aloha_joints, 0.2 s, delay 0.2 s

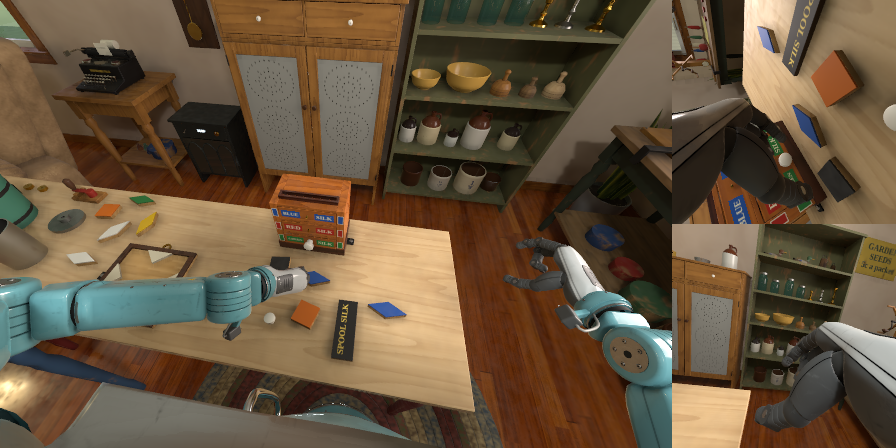R joints -14 25 14 125 35 -40 30, 452 -309 202, 51 43 -74, 85 -35 38, 41, tips 15 8 124, 15 85 125, 6 43 74. L joints 39 52 -79 124 0 -56 -3, 411 179 96, 62 36 -70, -30 93 22, 42, tips 15 -8 124, 15 -86 126, 7 -43 74. Torso joints 379. Base. Camera 122 12 651, 64 10 -76, 15 -99 0
[0.676, 0.903, -1.381, 2.163, 0.007, -0.976, -0.046, 0.44, 0.015, -0.008, 0.124, 0.015, -0.086, 0.126, 0.007, -0.043, 0.074, -0.238, 0.432, 0.237, 2.178, 0.614, -0.702, 0.520, 0.43, 0.015, 0.008, 0.124, 0.015, 0.085, 0.125, 0.006, 0.043, 0.074, 0.379, 0.000, 0.000, 0.000]

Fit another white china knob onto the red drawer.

[0.630, 1.009, -1.268, 2.223, 0.235, -0.932, 0.270, 0.44, 0.015, -0.007, 0.124, 0.015, -0.086, 0.126, 0.007, -0.043, 0.074, -0.237, 0.432, 0.237, 2.180, 0.613, -0.705, 0.521, 0.43, 0.015, 0.008, 0.124, 0.015, 0.086, 0.125, 0.006, 0.044, 0.075, 0.378, 0.000, 0.000, 0.000]
